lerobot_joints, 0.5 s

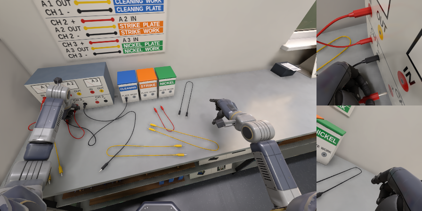R joints 85 36 -79 112 35 -48 12, 535 -276 108, 47 15 -87, 88 0 48, 72, tips 15 -12 123, 16 105 124, 6 44 74, -10 40 66, -21 39 60. L joints 49 54 -47 66 16 -87 111, 600 478 36, 51 -19 -84, 25 -90 36, 0, tips 17 -35 106, 18 -56 109, 7 -44 66, -10 -42 59, -22 -41 53. Torso joints 501. Base. Head 0 46. Camera 114 0 583, 70 0 -72, 0 -100 0
{"right_j1.pos": 84.8, "right_j2.pos": 35.7, "right_j3.pos": -79.4, "right_j4.pos": 112.5, "right_j5.pos": 35.0, "right_j6.pos": -48.1, "right_j7.pos": 12.2, "right_grip.pos": 75, "right_thumb_x.pos": 15.1, "right_thumb_y.pos": -12.3, "right_thumb_z.pos": 123.0, "right_index_x.pos": 15.6, "right_index_y.pos": 105.5, "right_index_z.pos": 123.8, "right_middle_x.pos": 6.1, "right_middle_y.pos": 43.6, "right_middle_z.pos": 74.2, "right_ring_x.pos": -9.9, "right_ring_y.pos": 40.5, "right_ring_z.pos": 66.1, "right_little_x.pos": -21.1, "right_little_y.pos": 38.9, "right_little_z.pos": 60.1, "left_j1.pos": 48.7, "left_j2.pos": 53.6, "left_j3.pos": -46.6, "left_j4.pos": 65.6, "left_j5.pos": 16.1, "left_j6.pos": -86.9, "left_j7.pos": 110.9, "left_grip.pos": 0, "left_thumb_x.pos": 17.4, "left_thumb_y.pos": -35.0, "left_thumb_z.pos": 106.4, "left_index_x.pos": 18.5, "left_index_y.pos": -56.1, "left_index_z.pos": 108.5, "left_middle_x.pos": 6.5, "left_middle_y.pos": -43.9, "left_middle_z.pos": 66.1, "left_ring_x.pos": -10.1, "left_ring_y.pos": -41.7, "left_ring_z.pos": 59.0, "left_little_x.pos": -21.5, "left_little_y.pos": -40.9, "left_little_z.pos": 53.2, "t1.pos": 500.8, "forward.pos": 0.0, "left.pos": 0.0, "turn_left.pos": 0.0, "pan.pos": -0.1, "tilt.pos": 45.8}

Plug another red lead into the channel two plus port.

{"right_j1.pos": 84.7, "right_j2.pos": 35.7, "right_j3.pos": -79.4, "right_j4.pos": 112.5, "right_j5.pos": 35.0, "right_j6.pos": -48.1, "right_j7.pos": 12.2, "right_grip.pos": 74, "right_thumb_x.pos": 14.9, "right_thumb_y.pos": -12.0, "right_thumb_z.pos": 123.1, "right_index_x.pos": 15.8, "right_index_y.pos": 105.6, "right_index_z.pos": 124.2, "right_middle_x.pos": 6.2, "right_middle_y.pos": 43.5, "right_middle_z.pos": 74.7, "right_ring_x.pos": -9.5, "right_ring_y.pos": 40.5, "right_ring_z.pos": 66.7, "right_little_x.pos": -20.8, "right_little_y.pos": 38.9, "right_little_z.pos": 60.0, "left_j1.pos": 47.9, "left_j2.pos": 54.6, "left_j3.pos": -46.3, "left_j4.pos": 63.9, "left_j5.pos": 16.3, "left_j6.pos": -87.1, "left_j7.pos": 111.0, "left_grip.pos": 0, "left_thumb_x.pos": 17.6, "left_thumb_y.pos": -38.1, "left_thumb_z.pos": 105.1, "left_index_x.pos": 18.8, "left_index_y.pos": -52.9, "left_index_z.pos": 107.0, "left_middle_x.pos": 6.5, "left_middle_y.pos": -43.9, "left_middle_z.pos": 66.4, "left_ring_x.pos": -10.2, "left_ring_y.pos": -41.7, "left_ring_z.pos": 59.2, "left_little_x.pos": -21.0, "left_little_y.pos": -40.9, "left_little_z.pos": 53.2, "t1.pos": 500.8, "forward.pos": 0.0, "left.pos": 0.0, "turn_left.pos": 0.0, "pan.pos": -0.1, "tilt.pos": 45.9}
